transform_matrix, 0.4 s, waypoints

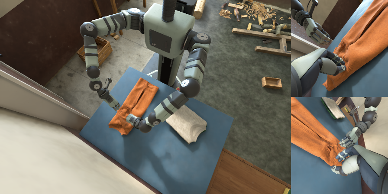R 561 -80 904, 1 -1 -100, 23 97 0, 23, tips 12 22 104, 18 57 105, 3 57 105, -11 57 102. L 583 60 862, -1 -10 -100, 2 100 -10, 1, tips 12 -32 104, 18 -45 105, 3 -45 105, -11 -40 102. Base. Camera 690 267 1748, -30 -23 -93, -51 86 -5
right matrix: -0.973 0.231 0.007 0.561 0.231 0.973 -0.007 -0.080 -0.008 -0.005 -1.000 0.904; gripper: 0.023; thumb: 0.012 0.022 0.104; index: 0.018 0.057 0.105; middle: 0.003 0.057 0.105; ring: -0.011 0.057 0.102
left matrix: -1.000 0.020 -0.012 0.583 0.021 0.995 -0.097 0.060 0.010 -0.097 -0.995 0.862; gripper: 0.001; thumb: 0.012 -0.032 0.104; index: 0.018 -0.045 0.105; middle: 0.003 -0.045 0.105; ring: -0.011 -0.040 0.102
base: 0.000 0.000 0.000

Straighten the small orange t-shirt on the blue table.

right matrix: -0.956 0.293 0.005 0.569 0.293 0.956 -0.006 -0.097 -0.007 -0.004 -1.000 0.908; gripper: 0.027; thumb: 0.012 0.019 0.104; index: 0.018 0.058 0.105; middle: 0.003 0.058 0.105; ring: -0.011 0.058 0.102
left matrix: -0.981 0.194 -0.031 0.571 0.196 0.973 -0.120 0.053 0.007 -0.124 -0.992 0.869; gripper: 0.005; thumb: 0.012 -0.031 0.104; index: 0.018 -0.048 0.105; middle: 0.003 -0.048 0.105; ring: -0.011 -0.048 0.102
